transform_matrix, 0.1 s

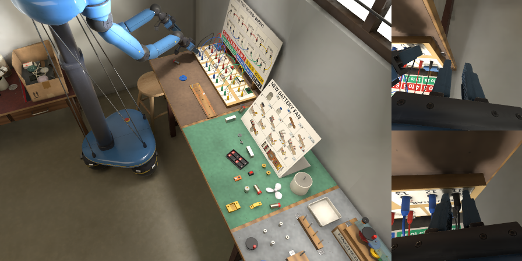R 658 78 46, 63 17 -76, -27 96 0, 21. L 587 223 120, 62 -17 -77, 27 96 0, 21. Base. Camera 39 -1481 1339, 22 56 -80, 93 -37 0
right matrix: -0.734 -0.267 0.625 0.658 -0.204 0.964 0.172 0.078 -0.648 -0.001 -0.761 0.046; gripper: 0.021
left matrix: -0.740 0.267 0.618 0.587 0.205 0.964 -0.171 0.223 -0.641 0.000 -0.767 0.120; gripper: 0.021
base: 0.000 0.000 0.000

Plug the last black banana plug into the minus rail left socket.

right matrix: -0.735 -0.267 0.624 0.653 -0.204 0.964 0.172 0.077 -0.647 -0.001 -0.762 0.052
left matrix: -0.740 0.267 0.617 0.588 0.206 0.964 -0.170 0.223 -0.640 0.002 -0.768 0.120
